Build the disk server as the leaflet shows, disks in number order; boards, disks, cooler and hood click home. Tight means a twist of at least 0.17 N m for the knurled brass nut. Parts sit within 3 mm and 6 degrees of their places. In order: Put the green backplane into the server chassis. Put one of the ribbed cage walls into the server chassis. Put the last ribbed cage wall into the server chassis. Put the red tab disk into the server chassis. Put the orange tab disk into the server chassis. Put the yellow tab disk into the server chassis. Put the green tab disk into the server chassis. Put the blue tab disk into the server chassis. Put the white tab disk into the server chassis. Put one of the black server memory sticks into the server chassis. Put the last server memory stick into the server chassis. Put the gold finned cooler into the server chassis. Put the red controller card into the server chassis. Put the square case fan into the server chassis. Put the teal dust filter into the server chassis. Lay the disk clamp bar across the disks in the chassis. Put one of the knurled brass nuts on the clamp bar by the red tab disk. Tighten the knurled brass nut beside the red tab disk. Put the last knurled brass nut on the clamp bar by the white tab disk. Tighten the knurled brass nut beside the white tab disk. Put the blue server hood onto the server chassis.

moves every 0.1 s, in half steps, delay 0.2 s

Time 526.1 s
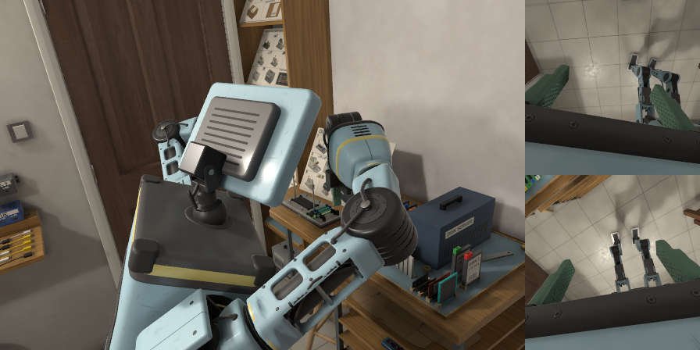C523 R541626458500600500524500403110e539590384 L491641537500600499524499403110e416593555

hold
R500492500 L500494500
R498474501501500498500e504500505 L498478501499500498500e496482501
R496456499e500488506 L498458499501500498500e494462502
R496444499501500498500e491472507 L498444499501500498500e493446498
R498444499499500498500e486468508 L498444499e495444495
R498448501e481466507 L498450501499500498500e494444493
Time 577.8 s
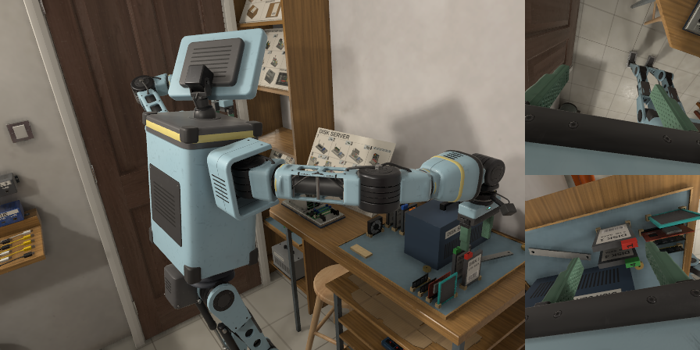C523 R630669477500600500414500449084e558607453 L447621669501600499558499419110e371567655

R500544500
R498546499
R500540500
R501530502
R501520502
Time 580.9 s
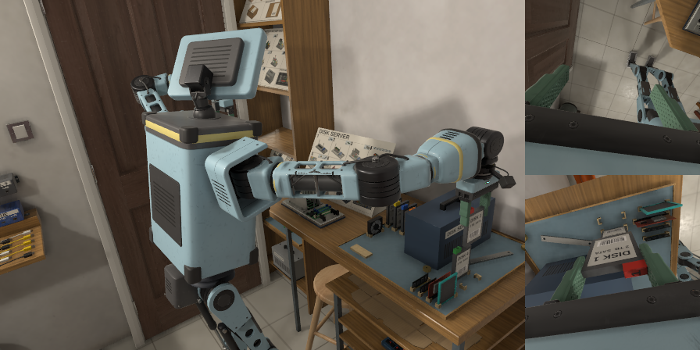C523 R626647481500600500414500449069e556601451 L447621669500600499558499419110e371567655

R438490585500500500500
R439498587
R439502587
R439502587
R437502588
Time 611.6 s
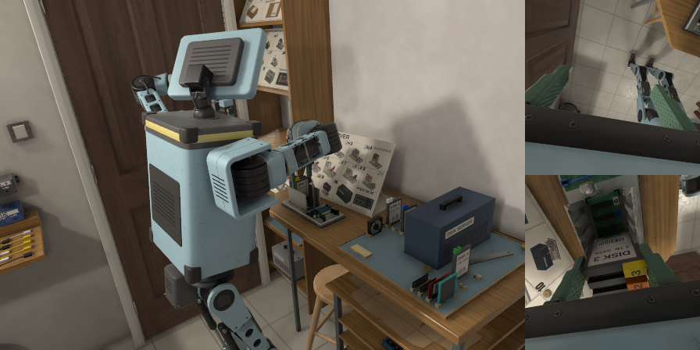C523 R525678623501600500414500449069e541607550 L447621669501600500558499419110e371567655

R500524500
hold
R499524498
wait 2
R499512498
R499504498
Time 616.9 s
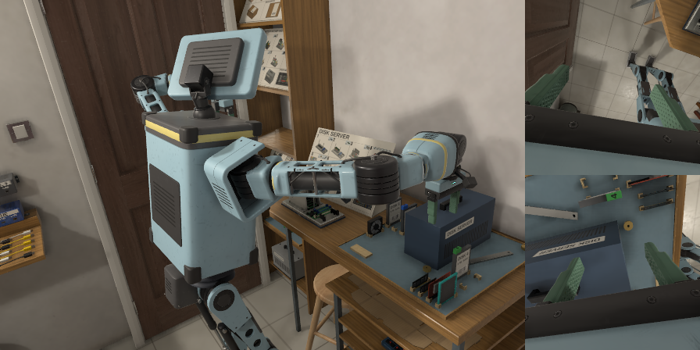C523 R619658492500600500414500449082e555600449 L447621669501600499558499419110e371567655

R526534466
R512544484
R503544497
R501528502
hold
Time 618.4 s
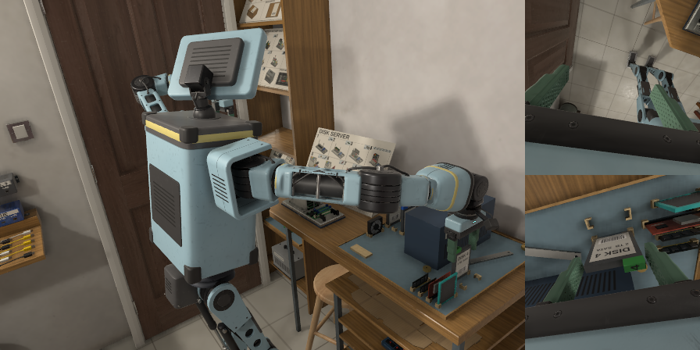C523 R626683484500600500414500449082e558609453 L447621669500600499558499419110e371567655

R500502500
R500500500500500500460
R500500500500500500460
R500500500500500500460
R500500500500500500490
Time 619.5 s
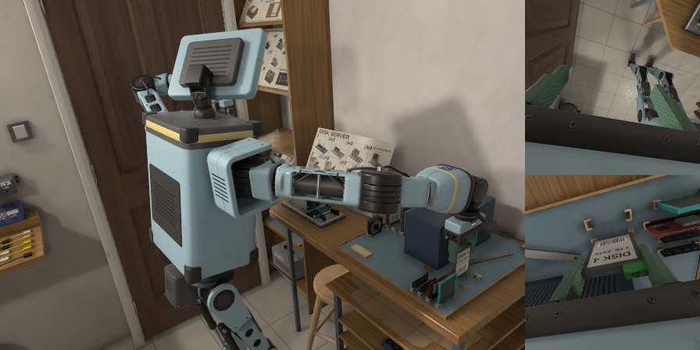C523 R626682483500600500414500449069e558608453 L447621669501600499558499419110e371567655

R500462500
R500478500
hold
hold
R499470502
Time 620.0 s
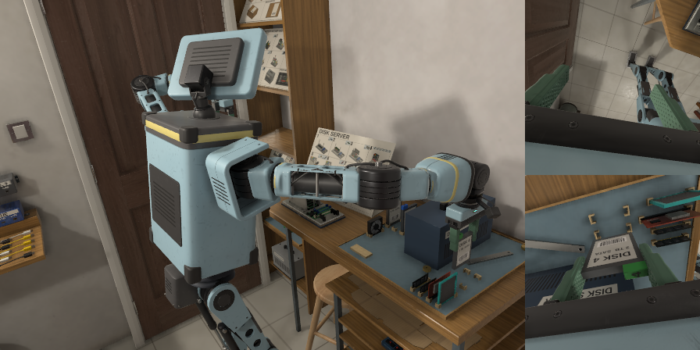C523 R626674484500600500414500449069e557605452 L447621669501600499558499419110e371567655

R495436504
R494410508
R492402510
R490400515
R482410526
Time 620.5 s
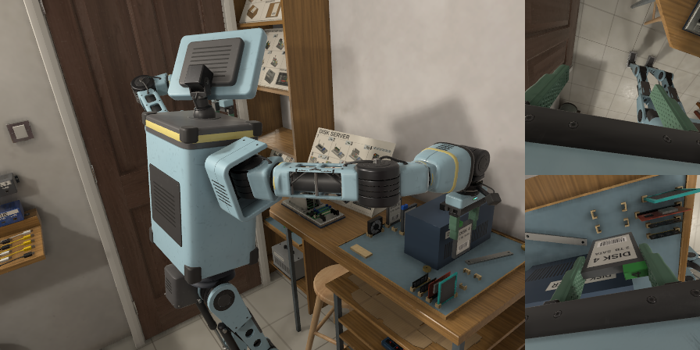C523 R625659485500600500414500449069e556601450 L447621669501600499558499419110e371567655

R464442549e496476499
R447478573e498484501
R440496583
R438500585500500500500
R437502586
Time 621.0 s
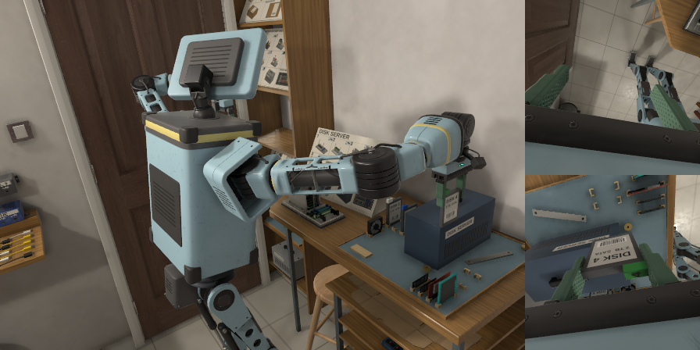C523 R617643495500600500414500449069e555596450 L447621669500600499558499419110e371567655

R437502586
R438500585
R438500585e514484536
R438500585e516482543
R438500585e515482546
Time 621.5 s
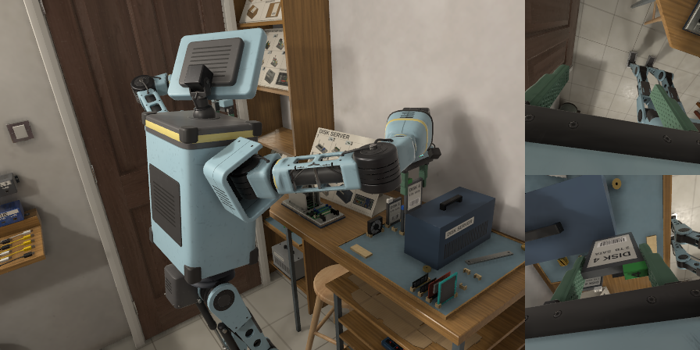C523 R600644519501600500414500449069e558595455 L447621669500600499558499419110e371567655

R438500585
R438500585
R438502585
R438500585
R438500583
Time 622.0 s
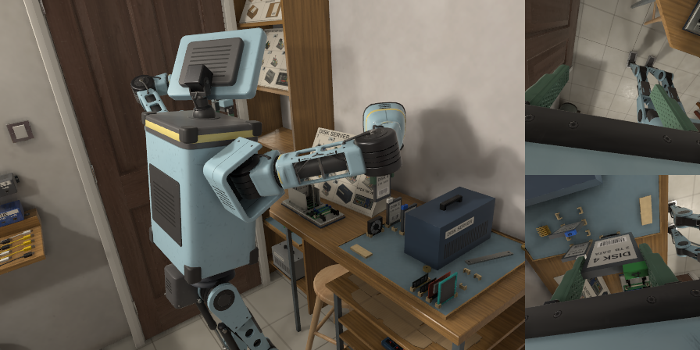C523 R583644542501600500414500449069e562590469 L447621669500600500558499419110e371567655

R438502583e506484575
R438502585e501482581
R438500585e498488584
R438500585e492490585
R438502583
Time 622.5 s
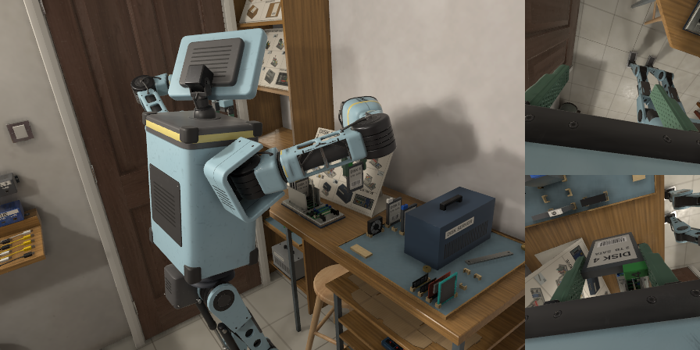C523 R564644568501600499414500449069e564586494 L447621669500600499558499419110e371567655

R438500585
R438500585
R440500585
R440502585
R438502583
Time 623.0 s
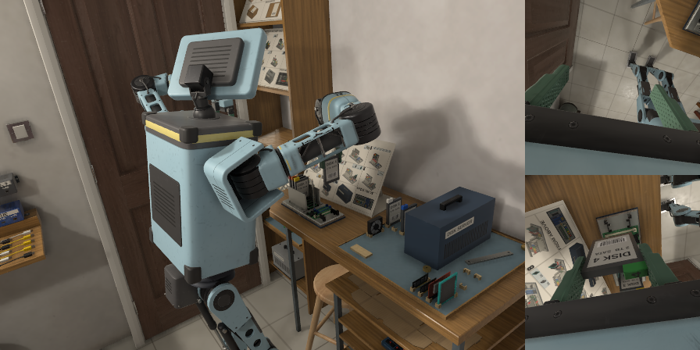C523 R549645589500600499414500449069e560585514 L447621669500600500558499419110e371567655

R438500583e453498586
R445502577e451500578
R452506567e454506567
R465514547
R480524526
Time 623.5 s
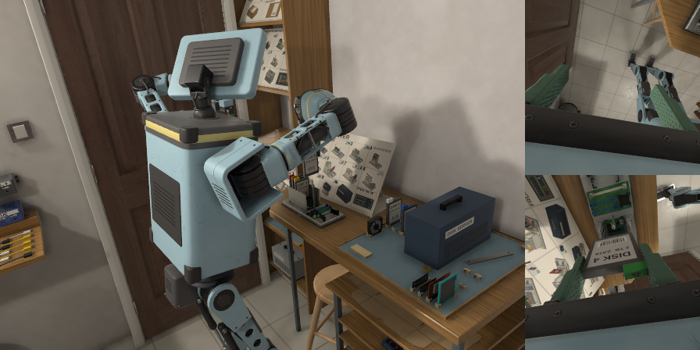C523 R531645614501600499414500449069e546586541 L447621669500600500558499419110e371567655

R493532512
R497536505
R498538501
R498538501500498500500
R500538500
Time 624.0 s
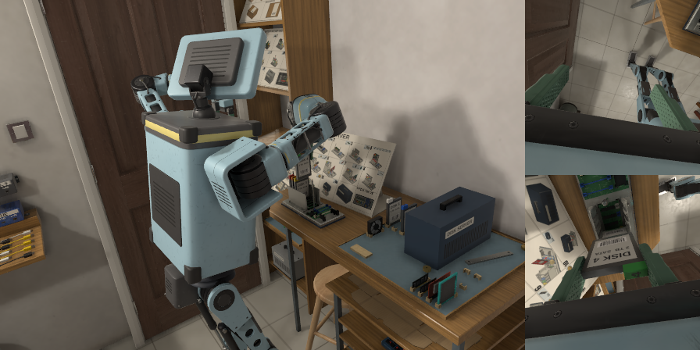C523 R527653619501600500414500449069e543591545 L447621669500600499558499419110e371567655

R500534500
R500520500
hold
hold
R499506498
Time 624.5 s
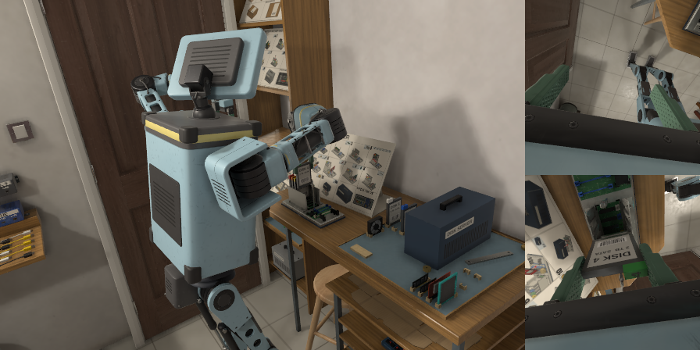C523 R527661620501600500414500448069e544595546 L447621669500600499558499419110e371567655

R499514498498502501500
R500518500
R500520500
R500532500
R500546500
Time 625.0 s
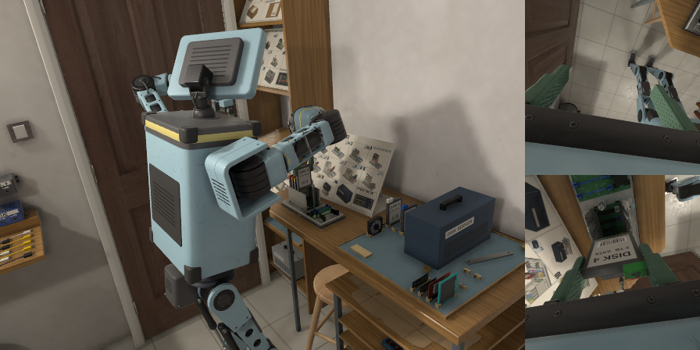C523 R527664619500600499414500449069e543597546 L447621669500600499558499419110e371567655

R500552500
R500552500
R500538500
R500526500
R500516500
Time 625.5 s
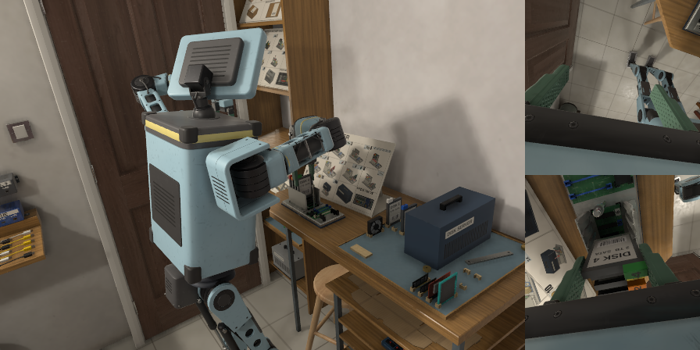C523 R527677619500600499414500449069e543604547 L447621669500600499558499419110e371567655

R499516498
R499520498
R500524500
R500524500
hold
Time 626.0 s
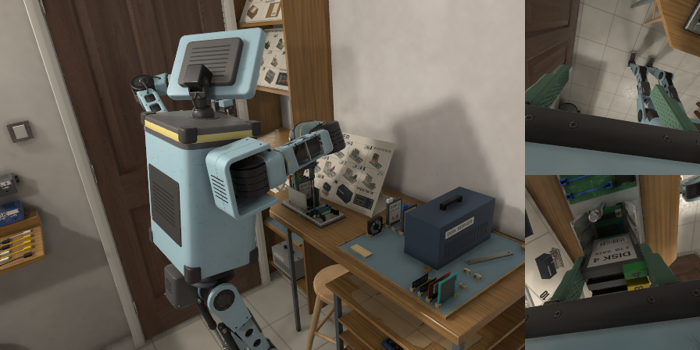C523 R527679619501600499414500449069e543605547 L447621668501600499558499419110e371567655

hold
R499514498
R499504498
R500498500
R500496500
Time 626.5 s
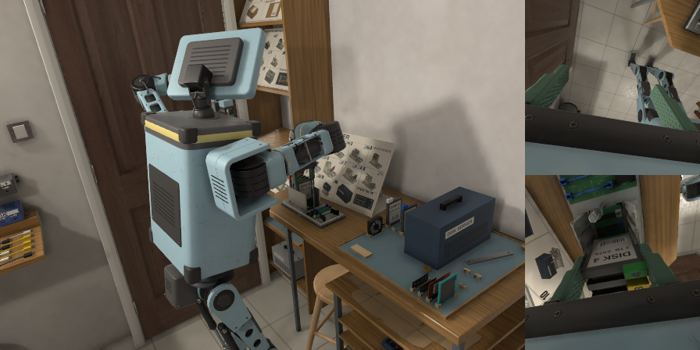C523 R527679619501600500414501449069e543605547 L447621669500600499558499419110e371567655

R500494500
hold
hold
R500496500
R500500500498500501510
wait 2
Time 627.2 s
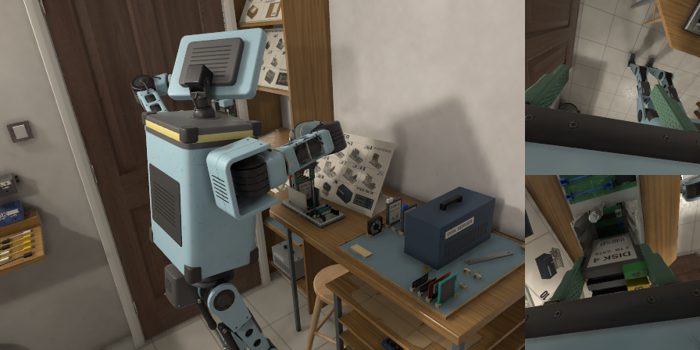C523 R527679619501600500414500449069e543605547 L447621669501600500558499419110e371567655

hold
R499498498
R499478498
R500458500
R500446500
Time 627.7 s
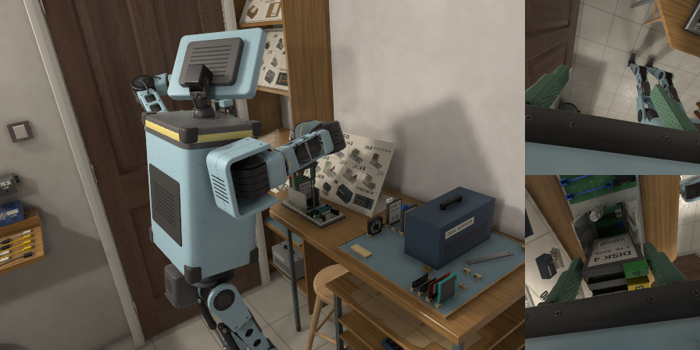C523 R527679619501600499414500449079e543605547 L447621669501600499558499419110e371567655

R503444497
R520444484
R541448468e527462462
R563468451
R576490438
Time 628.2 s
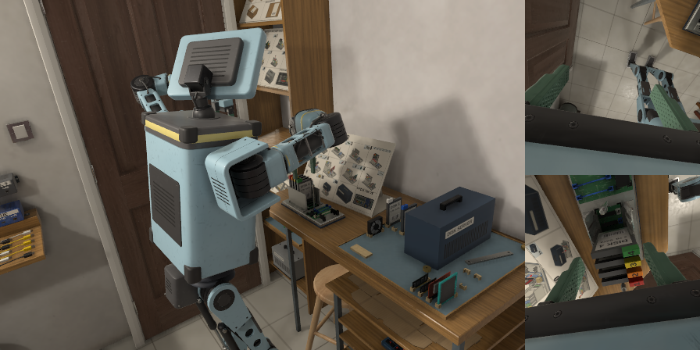C523 R529665618501600499414500449079e545598545 L447621669501600499558499419110e371567655

R583500433
R585502433500500500503
R583502433
R583502433500500500500
R584502435
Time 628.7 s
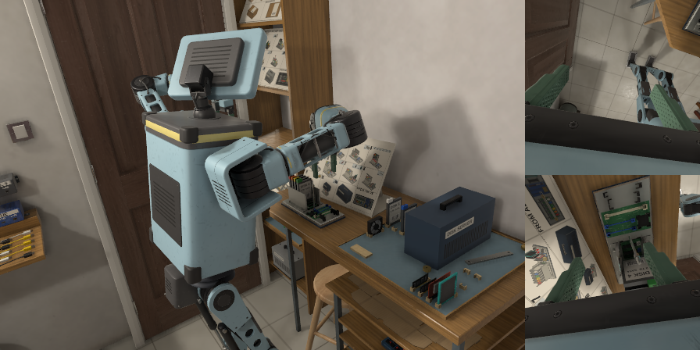C523 R551661600500600499414500449082e558594523 L447621669501600499558499419110e371567655

R584502435
R583502433e517500439
R583502433e513500442
R583500433e510504447
R583500433500500500500e507506450
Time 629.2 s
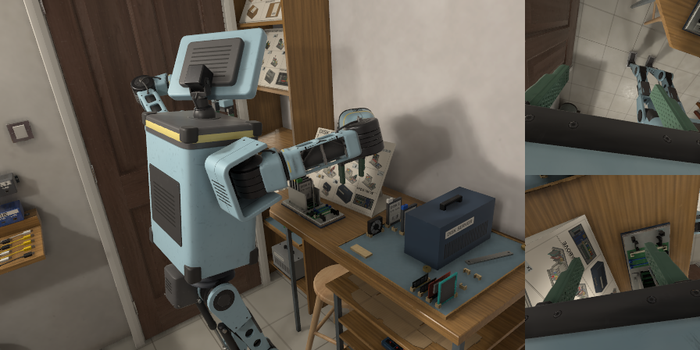C523 R574662582500600500414500449082e564595505 L447621669501600499558499419110e371567655

R584502435e505508457
R584502435e504508464
R584502435e504508468
R582502436e501510475
R568508446e502512483
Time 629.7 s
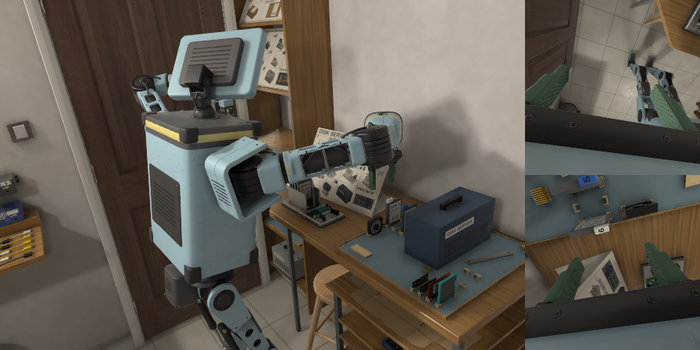C523 R598662564500600500414500449082e566597494 L447621669501600499558499419110e371567655

R551518459500500500500e502514491
R530536475e502520499
R516538489
R504528499
hold
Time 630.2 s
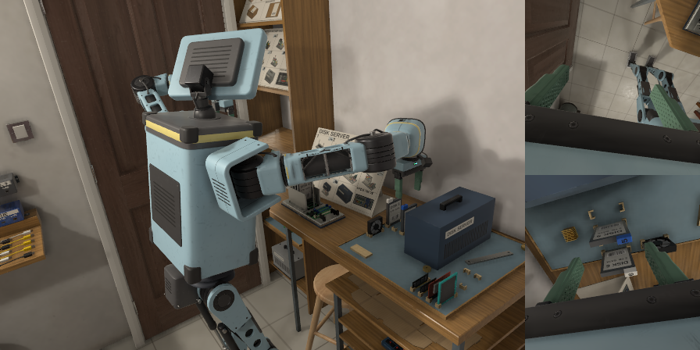C523 R612667552499600500414499449082e566602492 L447621669501600499558499419110e371567655

hold
hold
R500522500
R502544499501500498500
R501556502
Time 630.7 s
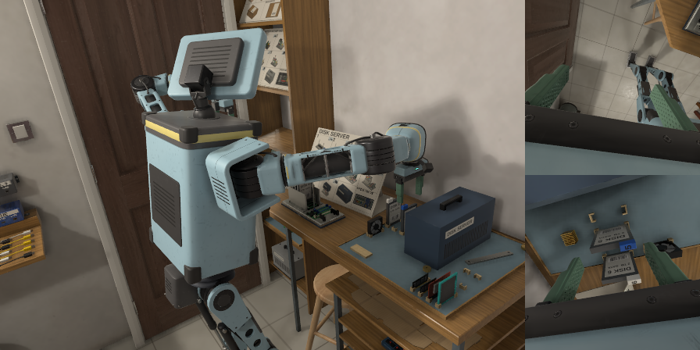C523 R612669552500600500414500449082e566602492 L447621669501600499558499419110e371567655

R501554502
R500544500
R500530500
R500514500
hold
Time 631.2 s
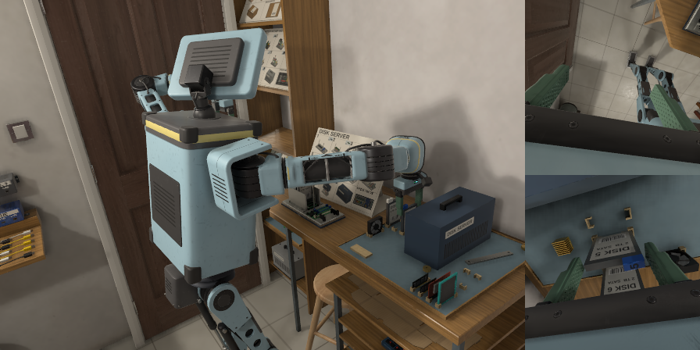C523 R612682552501600500414501449082e566609494 L447621669500600499558499419110e371567655

hold
R500500500500500500460
R500500500500500500460
R500500500500500500460
R500500500500500500490
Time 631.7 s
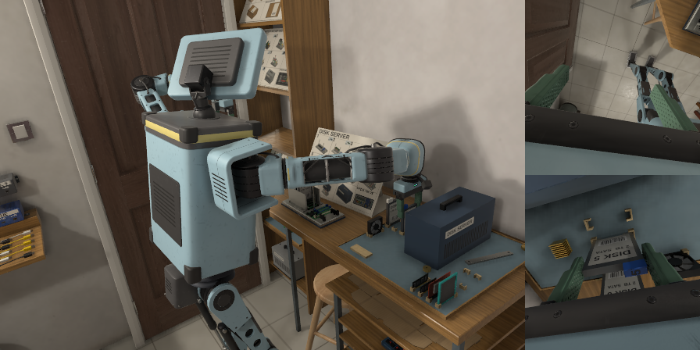C523 R612684552501600500414501449070e566610494 L447621669501600499558499419110e371567655

R500494500500500500490
R500486500500500500490
R500474500
R500464500
R500458500
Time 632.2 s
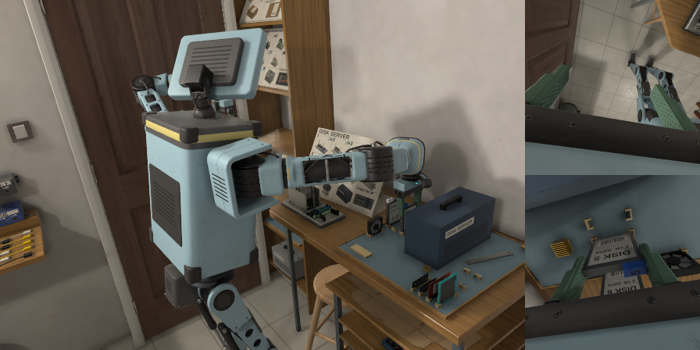C523 R612681552501600500414501449069e566608493 L447621669500600499558499419110e371567655

R500458500
R500470500
R500486500
hold
hold
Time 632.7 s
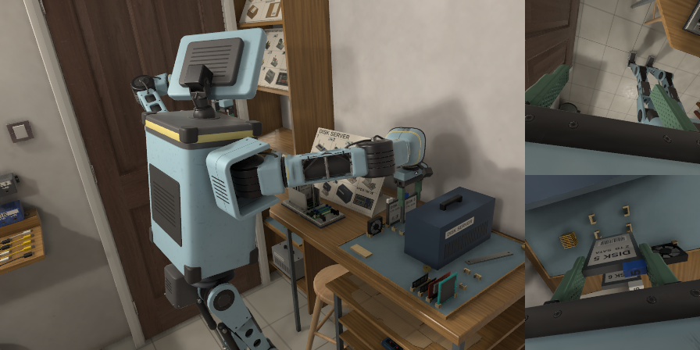C523 R612673552501600500414501449069e566604492 L447621669501600499558499419110e371567655

R497472503
R493442506
R488416510e496454499
R479410514
R459428532
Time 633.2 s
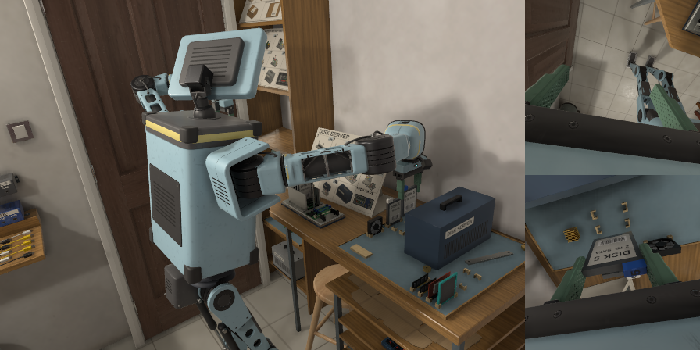C523 R611664553501600500414501449069e566601491 L447621669500600499558499419110e371567655

R435462549
R423480561
R420486564
R418490562
R418490562
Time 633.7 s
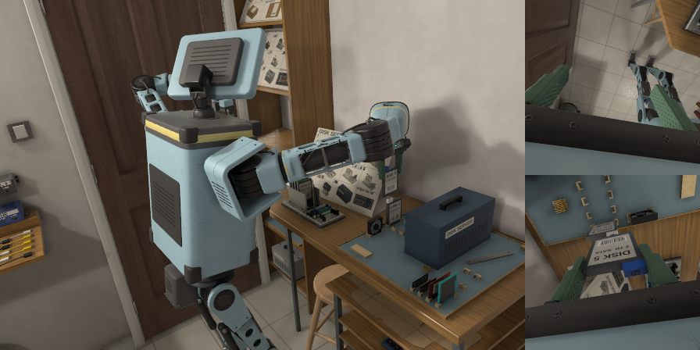C523 R594650567501600500414501449069e565592495 L447621669500600499558499419110e371567655

R419488562e491482544
R418490564e489480549
R418490564
R418490562
R418488562
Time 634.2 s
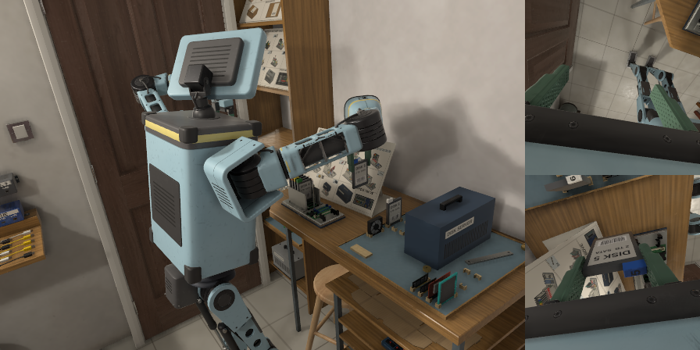C523 R574648582501600500414501449069e563589505 L447621669500600499558499419110e371567655

R418490562
R419490562
R420490564
R418490564
R419490562e460488567
